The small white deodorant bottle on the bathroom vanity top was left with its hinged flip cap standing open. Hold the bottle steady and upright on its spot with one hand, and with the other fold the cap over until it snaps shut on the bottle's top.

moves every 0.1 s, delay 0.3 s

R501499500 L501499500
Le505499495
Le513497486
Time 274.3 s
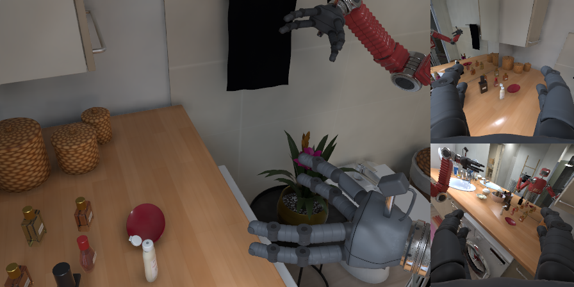C536 R558596502445514417418469549126t518426647i518574647m482574647r482426647e653641547 L520593350415507553553498585126t518574647i518426647m482426647r482574647e597666327

Le517495480
Le518494479
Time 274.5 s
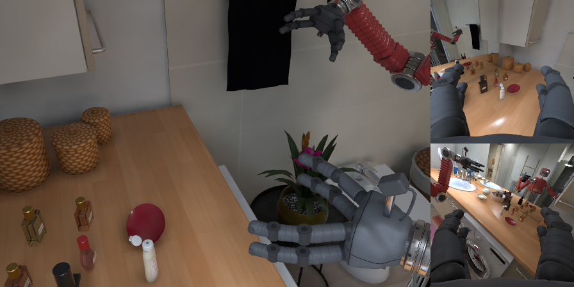C536 R558596502445514417418469549126t518426647i518574647m482574647r482426647e653641547 L521593350415507553553498585126t518574647i518426647m482426647r482574647e597666327

Le516493482
hold
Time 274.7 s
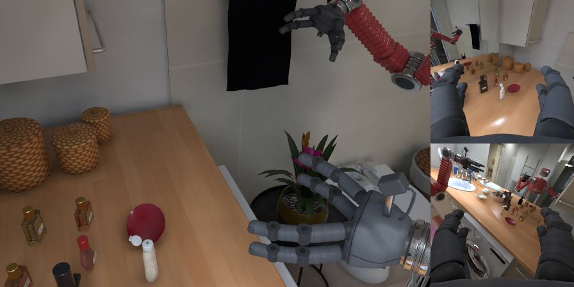C536 R558596502445514417418469549126t518426647i518574647m482574647r482426647e653641547 L521594350415507553553498585126t518574647i518426647m482426647r482574647e600665324

hold
hold
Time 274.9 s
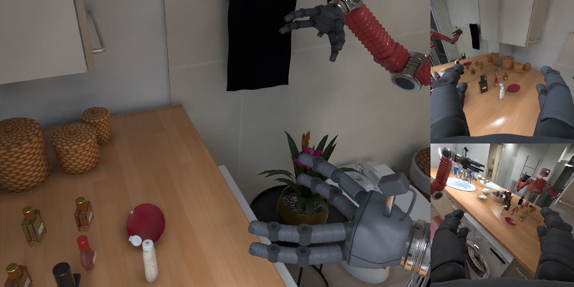C536 R558596502445514417418469549126t518426647i518574647m482574647r482426647e653641547 L521594350415507553553498585126t518574647i518426647m482426647r482574647e604664319

R494500496500502501500 L496504503500499499500t500498500i500502500m500502500r500498500
R486502491500504502500 L491511508499498497500t500495500i500505500m500505500r500495500
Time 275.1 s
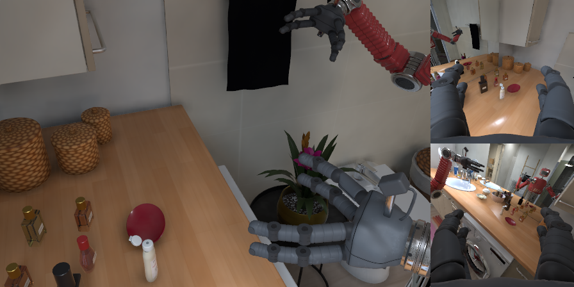C536 R558596502445514417418469549126t518426647i518574647m482574647r482426647e653641547 L521593350415507553553498585126t518574647i518426647m482426647r482574647e606663317

R476505485499506502500 L485520514497496495500t500492500i500508500m500508500r500492500
R468508480499509503500 L479527519496495493500t500490500i500510500m500510500r500490500
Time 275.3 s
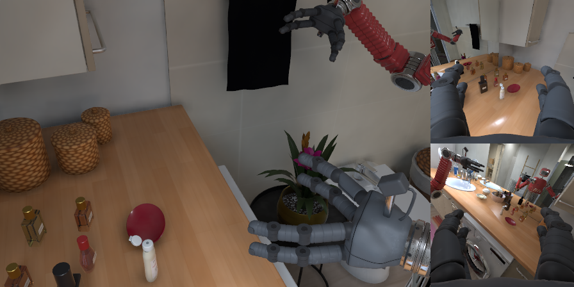C536 R557596501444514418419468549126t518426647i518574647m482574647r482426647e652641547 L520594350415508552552497585126t518574647i518426647m482426647r482574647e606663317

R463509477499511504500 L475531521497494492500t500490500i500511500m500511500r500489500
R460510475499512505500 L473534523497493491500t500492500i500511500m500511500r500489500
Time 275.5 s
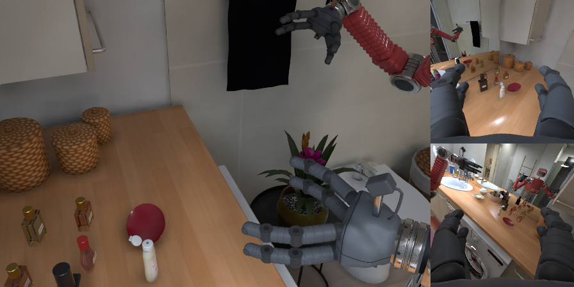C536 R554597499442513420421467552126t518426647i518574647m482574647r482426647e651642546 L518597352415511551551497586124t518570647i518430647m482430647r482570647e606663317

R459510475499512505500 L474535524496493491500t500494500i500511500m500511500r500489500
R458511474499512504500 L474535525495493491500t500495500i500511500m500511500r500489500
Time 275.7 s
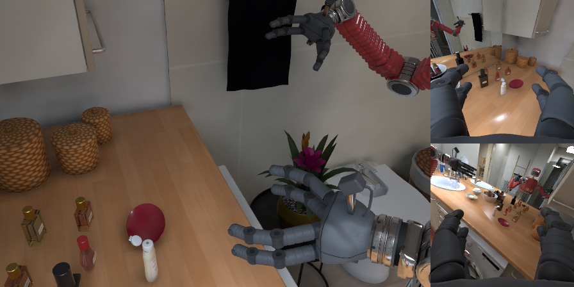C536 R546599495436511424426466558126t518426647i518574647m482574647r482426647e648644543 L512604357413517547547497588111t518564647i518436647m482436647r482564647e606664318

R458510474499512504500 L473535525496493491500t500494500i500511500m500511500r500489500
R459510474499512505500 L472535524496494491500t500493500i500511500m500511500r500489500
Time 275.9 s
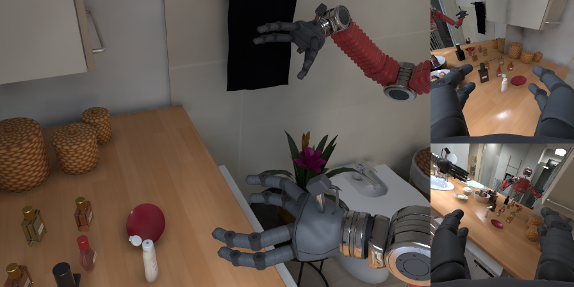C536 R537602489429508430432464564126t518426647i518574647m482574647r482426647e644646539 L506612362412524542542496591099t518558647i518443647m482443647r482557647e604664319

R459510474499512505500 L473535524496494491500t500492500i500504500m500504500r500496500
R458510474499512504500 L473535525496493490500t500492500i500504500m500504500r500496500
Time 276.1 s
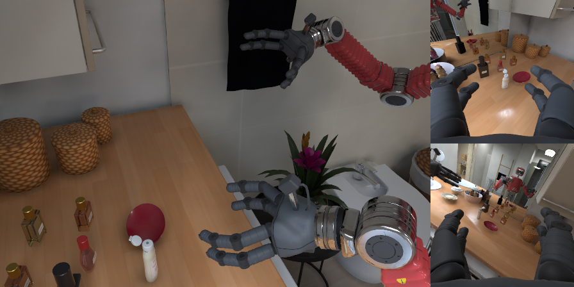C536 R527604484423505436439463570126t518426647i518574647m482574647r482426647e639648534 L500621367412532536537497593089t518555647i518450647m482450647r482550647e601664321

R457510474499512504500 L472536525496493490500t500495500i500501500m500501500r500499500e477500524
R459510475499512504500 L473534524496493491500i500511499m500511499r500489499e479500524
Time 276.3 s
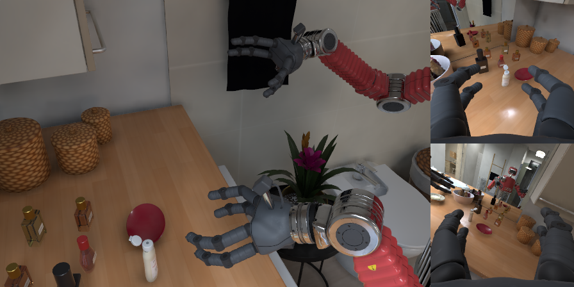C536 R518607478418502443447461575126t518426647i518574647m482574647r482426647e634650528 L494629372413538531532497595078t518550647i518456647m482456647r482544647e596664325

R465509477499511504500 L477530521497494493500t500502500i500501500m500501500r500499500
R472507482500509503500 L483523517498496494500t500499500
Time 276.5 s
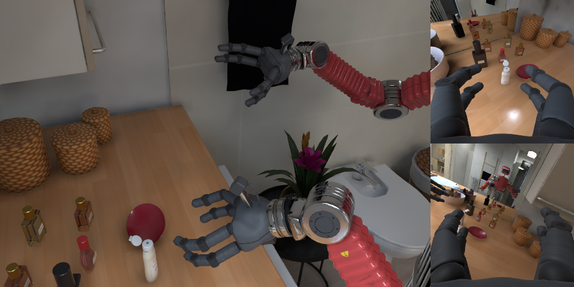C536 R508609473414499450454460580126t518426647i518574647m482574647r482426647e629651520 L487637378415546525527498596072t518545647i518457647m482457647r482543647e591665330

R481504489500506502500 L489515512498497496500i500499500m500499500r500501500
R488503493500504501500 L493509507499498497500t500496500i500498500m500498500r500502500
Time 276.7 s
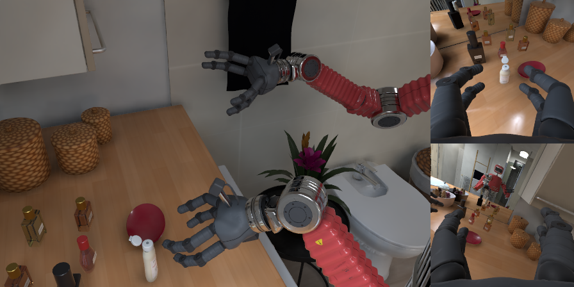C536 R497612466409495459464459584126t518426647i518574647m482574647r482426647e622653506 L480647384417553518521499598066t518545647i518463646m482463646r482537646e584665338

R495501497500503501500 L497503503i500499500m500499500r500501500
hold
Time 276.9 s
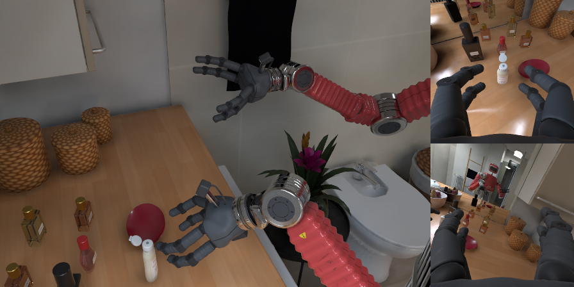C536 R493613464408494462468459585126t518426647i518574647m482574647r482426647e620653503 L478650386419556516519500598069t518545647i518460647m482460647r482540647e583665340

hold
hold
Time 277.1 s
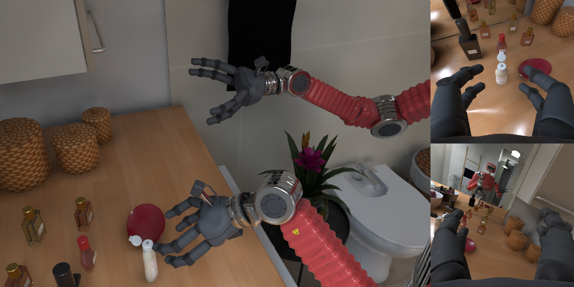C536 R491613463407493464470459586126t518426647i518574647m482574647r482426647e619653499 L476652387419557515518500598067t518543647i518460647m482460647r482540647e582665343

hold
hold
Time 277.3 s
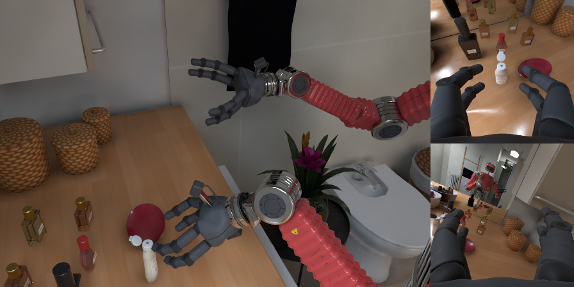C536 R491613463407493465471459586126t518426647i518574647m482574647r482426647e619653498 L476652387419557515518500598066t518542647i518459647m482459647r482541647e581665343

R501498499 L501498499
R502497499
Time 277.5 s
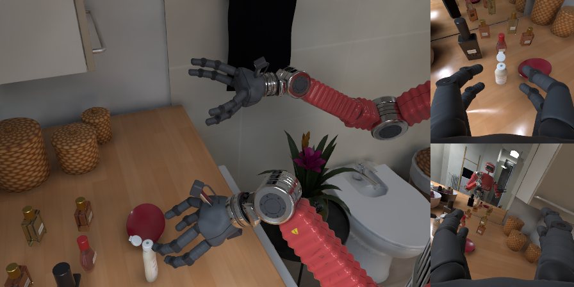C536 R491613463407493465471459586126t518426647i518574647m482574647r482426647e619653498 L476652387419557515518500598066t518542647i518459647m482459647r482541647e581665343

L501498499
hold
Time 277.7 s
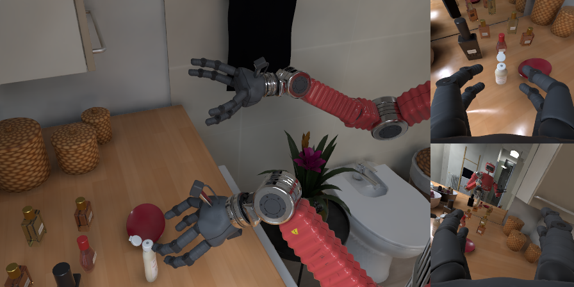C536 R491613463407493465471459586126t518426647i518574647m482574647r482426647e619653498 L476652387419557515518500598066t518542647i518459647m482459647r482541647e581665343

hold
hold
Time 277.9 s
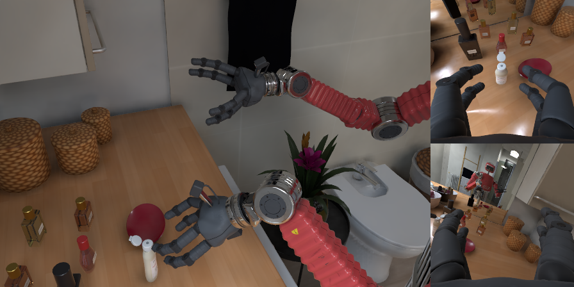C536 R491613463407493465471459586126t518426647i518574647m482574647r482426647e619653497 L476652387419557515518500598066t518542647i518459647m482459647r482541647e581665343

Le498495491
Le495487477
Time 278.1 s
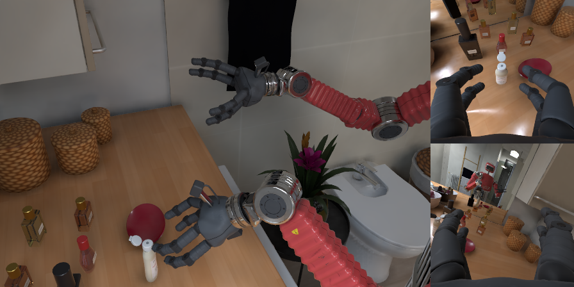C536 R491613463407493465471459586126t518426647i518574647m482574647r482426647e619653497 L476652387419557515518500598066t518542647i518459647m482459647r482541647e581665343

Le493480470
L501498499e492477469
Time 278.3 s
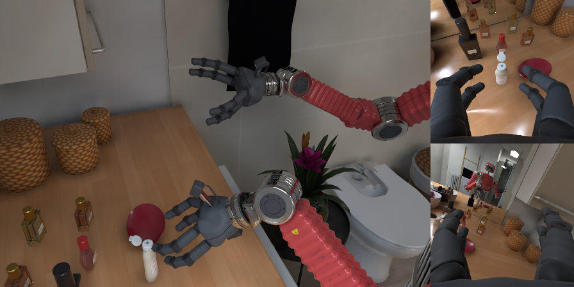C536 R491613463407493465471459586126t518426647i518574647m482574647r482426647e619653497 L476652387419557515518500598066t518542647i518459647m482459647r482541647e581665343

Le492476471
Le491474472
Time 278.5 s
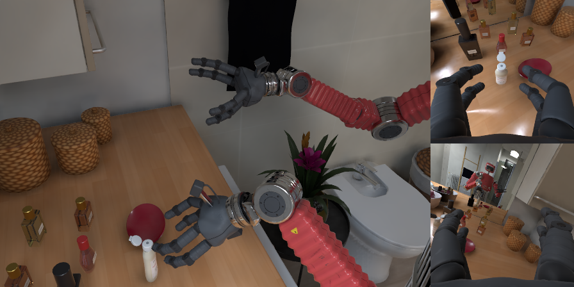C536 R491613463407493465471459586126t518426647i518574647m482574647r482426647e619653497 L476652387419557514518500598066t518542647i518459647m482459647r482541647e580662338

Le491472474
Le492471477
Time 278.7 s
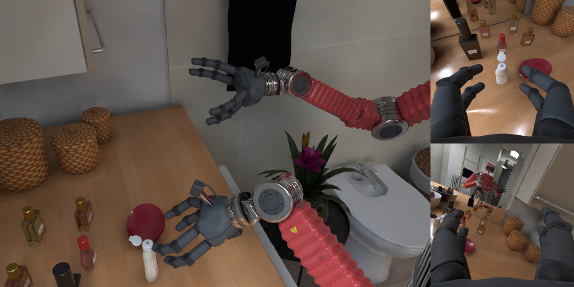C536 R491613463407493465471459586126t518426647i518574647m482574647r482426647e619653497 L476652387419557514517500598066t518542647i518459647m482459647r482541647e579657332

L501498500e492472480
Le492472482
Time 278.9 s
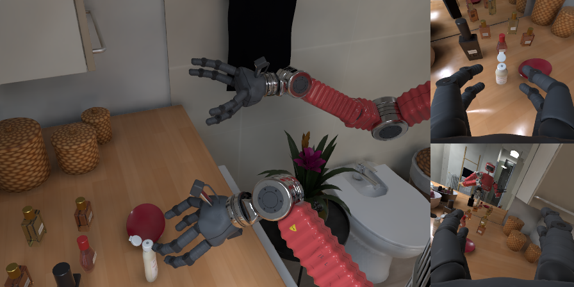C536 R491613463407493465471459586126t518426647i518574647m482574647r482426647e619654497 L476652387419557514517500598066t518542647i518459647m482459647r482541647e577651326

Le493472485
Le493473488
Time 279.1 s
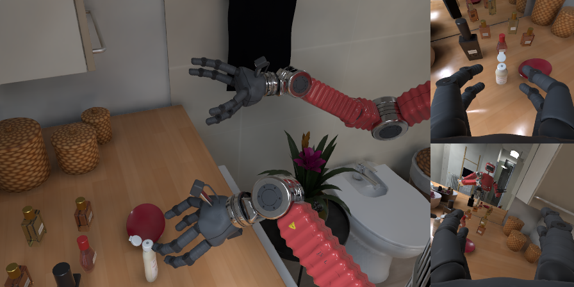C536 R491613463407493465471459586126t518426647i518574647m482574647r482426647e619653497 L476652387419557514517500598066t518542647i518459647m482459647r482541647e575645320

Le493474489
Le494476491
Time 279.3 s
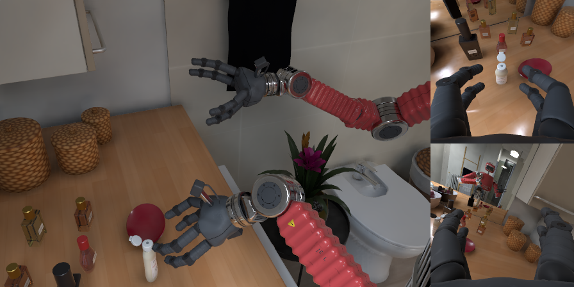C536 R491613463407493465471459586126t518426647i518574647m482574647r482426647e619654497 L476652387419557514517500598066t518542647i518459647m482459647r482541647e573639316

Le494477494
Le495477494
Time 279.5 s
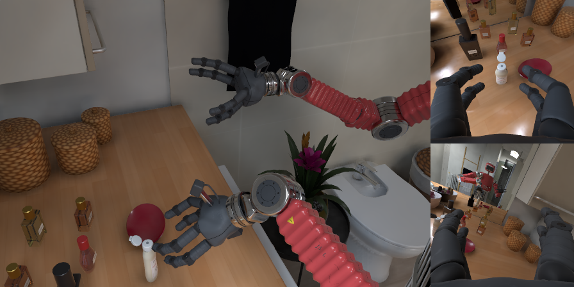C536 R491613463407493465471459586126t518426647i518574647m482574647r482426647e619653497 L476652387419557514517500598066t518542647i518459647m482459647r482541647e572633314

Le495479495
Le495481497
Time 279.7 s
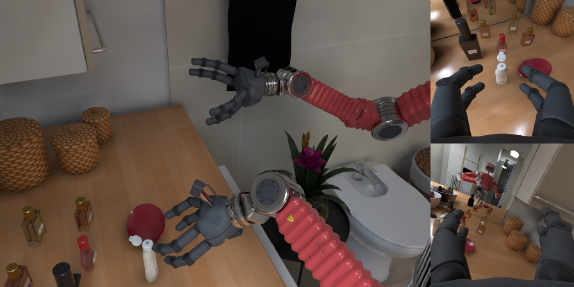C536 R491613463407493465471459586126t518426647i518574647m482574647r482426647e619654497 L476652387419557514517500598066t518542647i518459647m482459647r482541647e570628312

Le496482497
Le496484499
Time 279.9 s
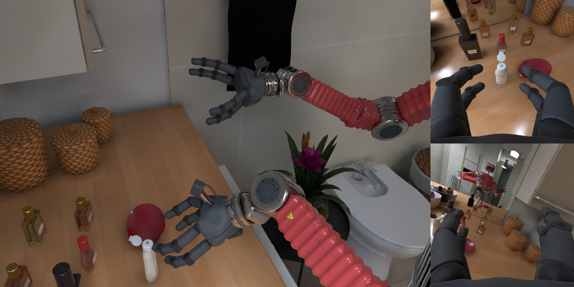C536 R491613463407493465471459586126t518426647i518574647m482574647r482426647e619653497 L476652387419557514517500598066t518542647i518459647m482459647r482541647e569623310

Le496486500
hold
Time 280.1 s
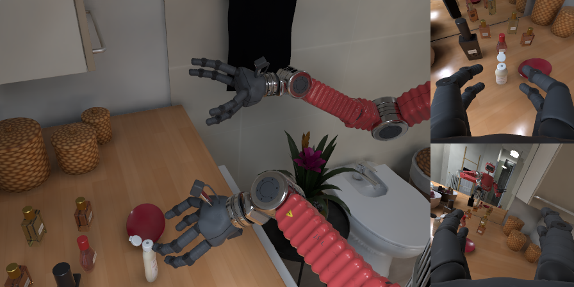C536 R491613463407493465471459586126t518426647i518574647m482574647r482426647e619654497 L476652387419557514517500598066t518542647i518459647m482459647r482541647e568619309

hold
hold
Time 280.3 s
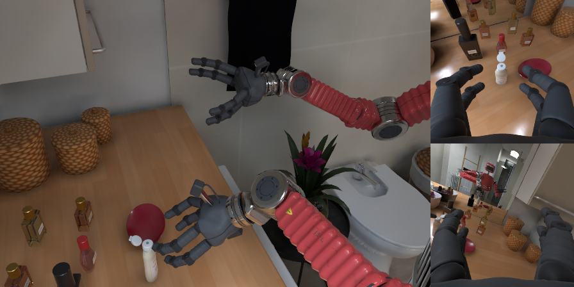C536 R491613463407493465471459586126t518426647i518574647m482574647r482426647e619653497 L476652387419557514518500598066t518542647i518459647m482459647r482541647e567615309

hold
hold
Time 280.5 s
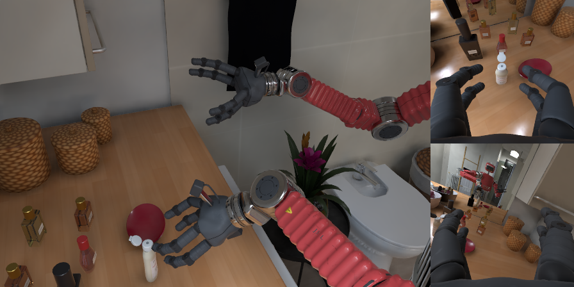C536 R491613463407493465471459586126t518426647i518574647m482574647r482426647e619653497 L476652387419557514517500598066t518542647i518459647m482459647r482541647e567613309

hold
R501497500e498503499 L501498500e499501500
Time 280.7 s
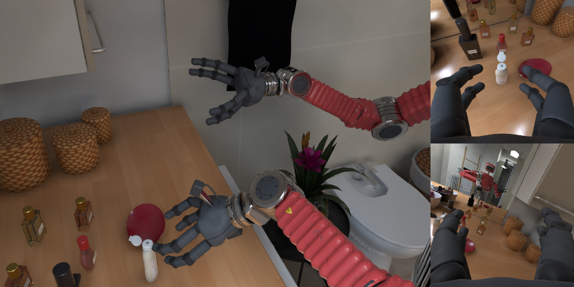C536 R491613463407493465471459586126t518426647i518574647m482574647r482426647e619653497 L476652387419557514518500598066t518542647i518459647m482459647r482541647e567613309

Re497505499 Le499503499
Re496506499 Le499505499
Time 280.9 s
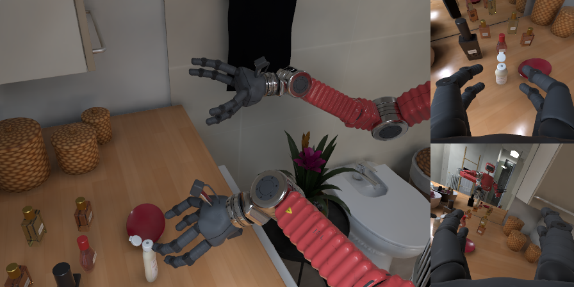C536 R491613463407493465471459586126t518426647i518574647m482574647r482426647e619653497 L476652387419557515518500598066t518542647i518459647m482459647r482541647e567613309

Re496507499 Le499507499
Re495509499 Le499508499
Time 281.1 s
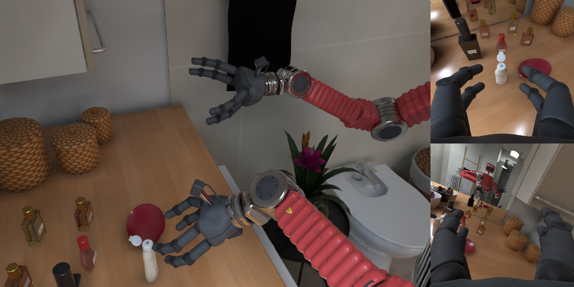C536 R491613463407493465471459586126t518426647i518574647m482574647r482426647e619654497 L477652387419557515518500598066t518542647i518459647m482459647r482541647e567613309

Re494510499 L501497499e499509499
Re493510499 Le498511499
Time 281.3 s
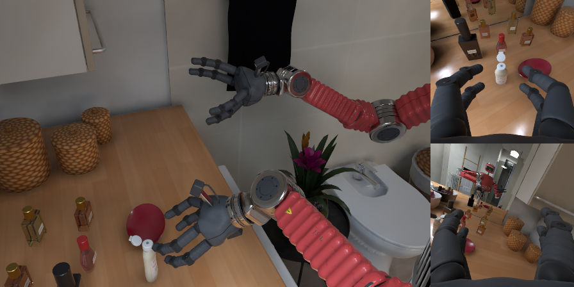C536 R491613463407493465471459586126t518426647i518574647m482574647r482426647e618655497 L476652387419557515518500598066t518542647i518459647m482459647r482541647e567614308

R501497499e492511499 Le498512500
Re492512499 L500498500e498513500
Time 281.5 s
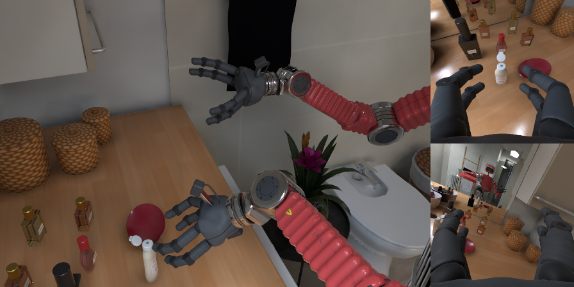C536 R491613463407493465471459586126t518426647i518574647m482574647r482426647e617657497 L477652387419557515518500598066t518542647i518459647m482459647r482541647e567616308

Re491512499 Le497514500
Re491513500 Le497515500
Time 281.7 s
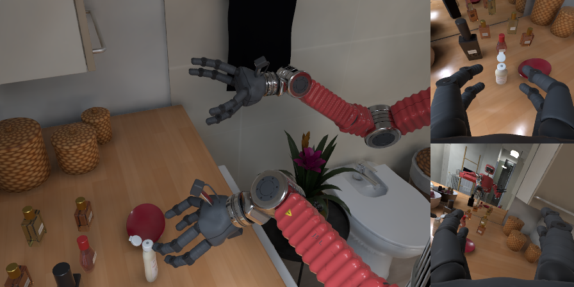C536 R491613463407493465471459586126t518426647i518574647m482574647r482426647e615660497 L477652387419557515518500598066t518542647i518459647m482459647r482541647e566618308

Re490513500 Le497515500
Re490513500 Le497516500
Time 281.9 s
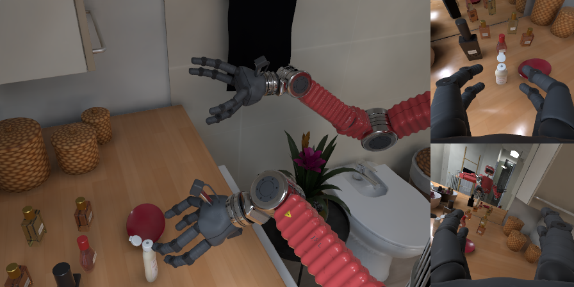C536 R491613463407493465471459586126t518426647i518574647m482574647r482426647e614662496 L476652387419557515518500598066t518542647i518459647m482459647r482541647e566621308

Re490512500 Le497516500
Re490512499 Le497516501
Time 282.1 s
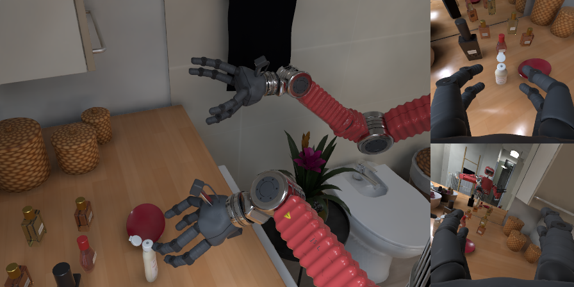C536 R491613463407493465471459586126t518426647i518574647m482574647r482426647e612665496 L476652387419557515518500598066t518542647i518459647m482459647r482541647e565624308

Re490511499 Le496515501
Re490511500 Le496515501
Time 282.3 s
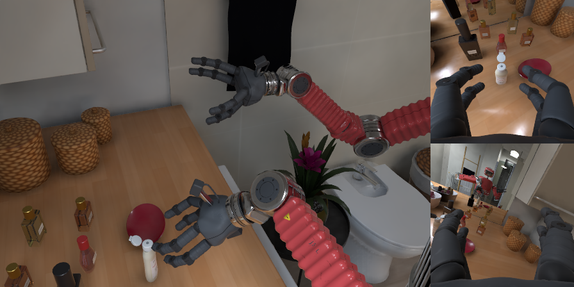C536 R491613463407493465471459586126t518426647i518574647m482574647r482426647e609668496 L476652387419557515518500598066t518542647i518459647m482459647r482541647e565628308

Re490511501 Le496516502
Re490510501 Le495516502
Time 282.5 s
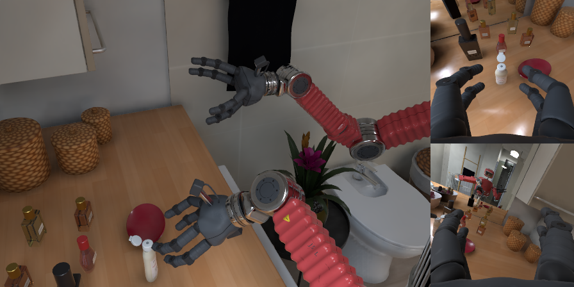C536 R491613462407493465471459586126t518426647i518574647m482574647r482426647e607670496 L476652387419557515518500598066t518542647i518459647m482459647r482541647e564631308

Re490510500 Le495516502
Re490510500 Le495515502
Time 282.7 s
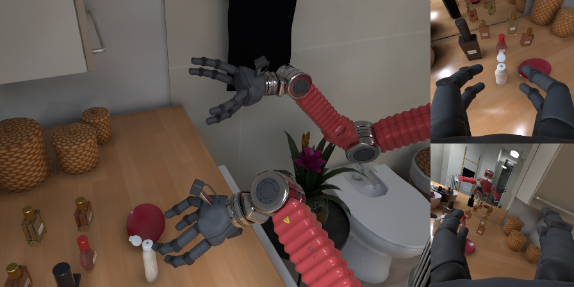C536 R491613463407493465471459586126t518426647i518574647m482574647r482426647e605673496 L476651387419557515518500598066t518542647i518459647m482459647r482541647e563634308

Re490510501 Le495515503
R501499500e490510501 Le494516503
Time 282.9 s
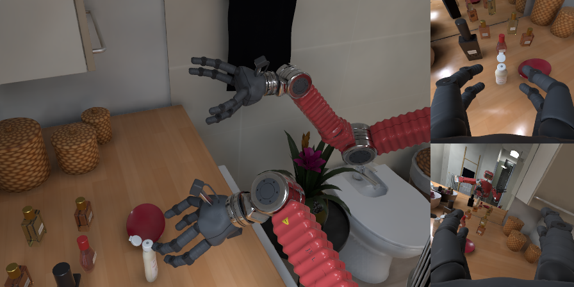C536 R491613463407493465471459586126t518426647i518574647m482574647r482426647e603675497 L476651387419557515518500598066t518542647i518459647m482459647r482541647e562638309

Re490510501 L501499500e494516503
Re490509501 Le494516503
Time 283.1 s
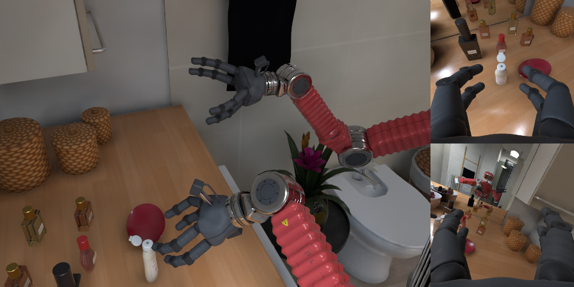C536 R491613462407493465471459586126t518426647i518574647m482574647r482426647e600677496 L476652387419557515518500598066t518542647i518459647m482459647r482541647e561641309

Re492506501 Le495513503
Re494505500 Le496509502
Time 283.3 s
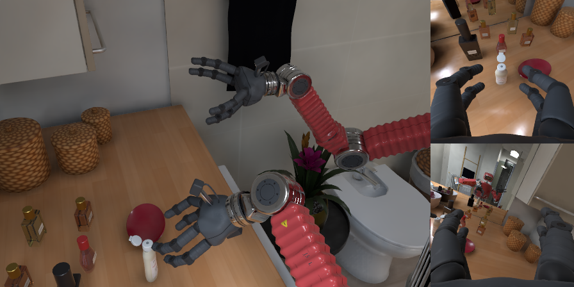C536 R491613463407493465471459586126t518426647i518574647m482574647r482426647e598679497 L476652387419557515518500598066t518542647i518459647m482459647r482541647e560645310

R501499500e496505500 L501499499e497507502
Re497504500 Le498506501
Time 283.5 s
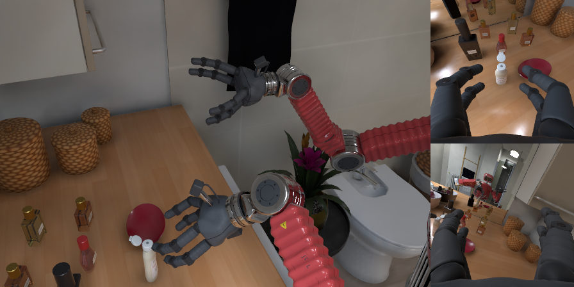C536 R491613463407493465471459586126t518426647i518574647m482574647r482426647e595682497 L476652387419557515518500598066t518542647i518459647m482459647r482541647e558650311

R500500500
L501499500
